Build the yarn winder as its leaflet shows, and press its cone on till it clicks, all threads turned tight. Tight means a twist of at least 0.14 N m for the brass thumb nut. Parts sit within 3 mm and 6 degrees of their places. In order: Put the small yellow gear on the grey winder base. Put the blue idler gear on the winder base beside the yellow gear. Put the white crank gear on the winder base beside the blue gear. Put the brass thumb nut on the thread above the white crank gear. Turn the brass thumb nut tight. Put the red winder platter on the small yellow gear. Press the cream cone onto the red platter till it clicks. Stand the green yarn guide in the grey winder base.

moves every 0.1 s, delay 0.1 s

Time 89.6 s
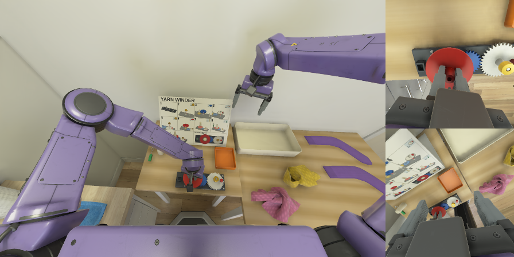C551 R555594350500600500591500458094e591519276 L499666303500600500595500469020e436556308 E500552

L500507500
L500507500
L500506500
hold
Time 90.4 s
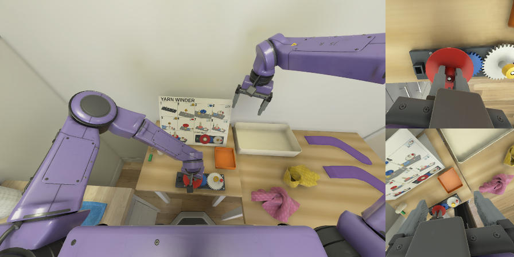C551 R555594350500600500591500458094e591519276 L499668303500600500595500469020e437558309 E500552

L500500500
hold
L498490501500499500500
L495475503500498500500
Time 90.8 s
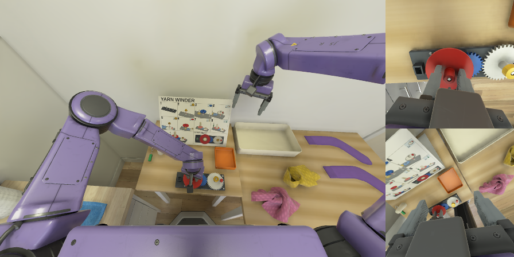C551 R555594350500600500591500458094e591519276 L499669303500600500595500469033e437558309 E500552

L486465513500496500500
L472465525500495500500
L458473537500494501529
L450481544500494501500
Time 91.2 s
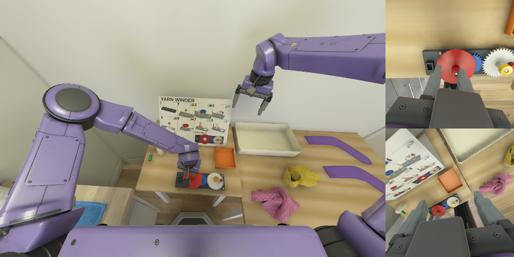C551 R555594350500600500591500458094e591519276 L495660307500600501596500472033e430552307 E500552

L445487547500495501500
L443489546
L443491545501498500500
L443492546501498500500
